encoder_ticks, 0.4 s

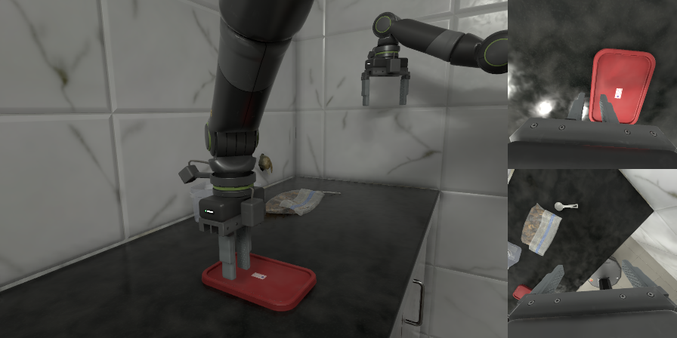R joints 80 -19 42 8 -116 37, 609 111 319, 0 0 -100, 0 -100 0, 110. L joints -40 80 95 80 -52 40, 219 616 52, 0 0 -100, 71 -71 0, 28. Torso joints 821. Camera -243 670 290, 97 -18 -17, -19 -98 -3
2963,1830,2529,2134,726,2465,110,1591,2958,3134,2956,1459,2506,28,821

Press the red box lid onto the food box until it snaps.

2964,1830,2528,2134,726,2465,110,1608,2933,3125,2936,1442,2499,28,820
